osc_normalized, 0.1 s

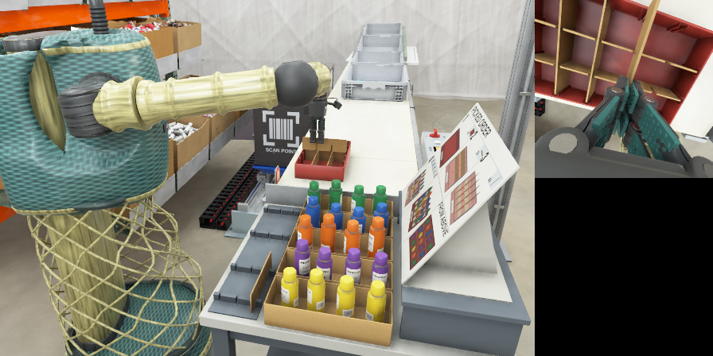R 701 218 119, 0 0 -100, -27 -96 0, 2. Base. Camera 522 -1269 631, -1 91 -41, 100 0 -2

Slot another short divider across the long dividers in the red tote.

[0.001, -0.002, -0.033, 0.000, 0.000, 0.000, 1.00, 0.000, 0.000, 0.000]
